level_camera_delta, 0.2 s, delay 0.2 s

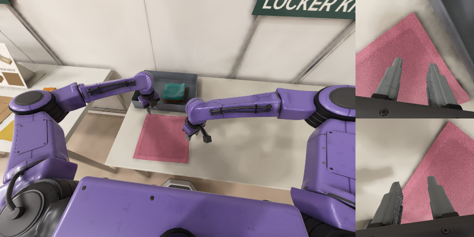R 72 554 257, 0 100 0, -79 0 -61, 40. L -146 559 418, 0 100 0, 79 0 61, 39. Base. Head 7 57. Camera 1485, 0 84 54, 100 0 0

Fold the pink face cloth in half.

R455510481500523500500 L522508502500523500500 B500500500 E500500
